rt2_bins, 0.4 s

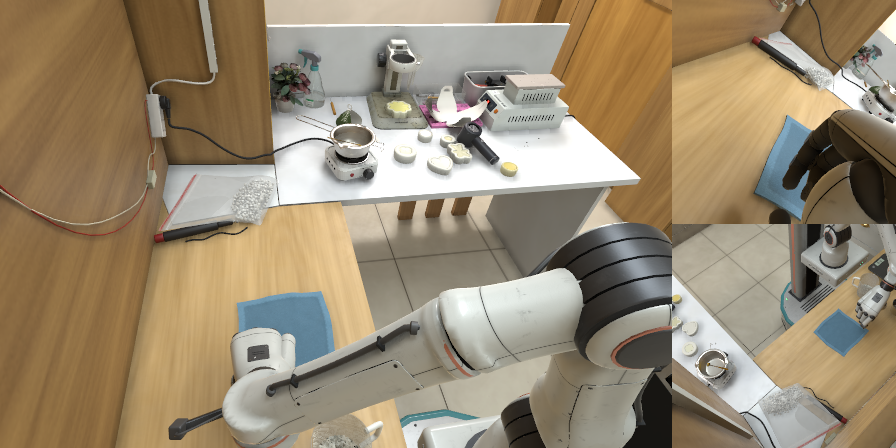R 487 -225 33, 1 -10 -99, 3 -99 10, 12, tips 24 43 154, 24 91 157, 8 61 105, -14 57 94, -30 55 85. Camera 433 153 809, -16 -70 -69, -98 17 5

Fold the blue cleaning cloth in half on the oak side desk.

0 127 127 127 128 128 128 233 128 128 128 128 128 128 128 128 128 128 128 128 128 128 128
